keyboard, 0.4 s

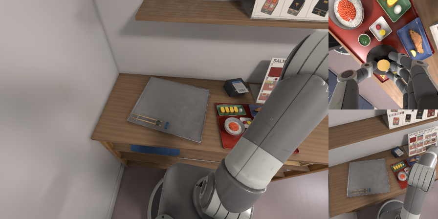R 605 620 366, 0 100 0, 69 0 72, 31, tips 0 -28 175, 30 22 177, 0 27 178, -30 21 177. Base. Camera 766, 0 82 57, 100 0 0

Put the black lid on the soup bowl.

> d14 f19 s6 x15 middle 0 -2 0
